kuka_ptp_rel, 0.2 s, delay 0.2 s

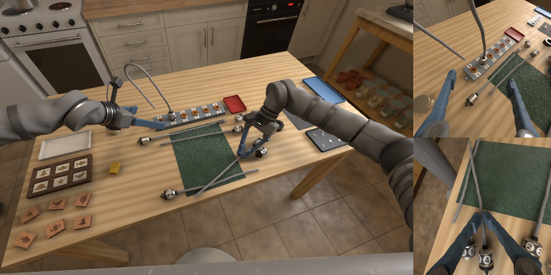R joints 55 41 -67 89 -118 105 -120, 474 -159 21, -32 39 -86, 78 63 0, 7. L joints 79 62 -97 119 -139 45 -156, 574 189 127, 57 -42 -71, -59 -80 -1, 124. Camera 95 -3 619, 61 -3 -79, -4 -100 0

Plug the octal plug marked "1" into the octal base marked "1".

R: PTP_REL {A1 0.82, A2 -0.37, A3 -0.28, A4 -0.28, A5 0.08, A6 0.68, A7 -0.43}
R: GRIP(0.1)
L: GRIP(124.0)
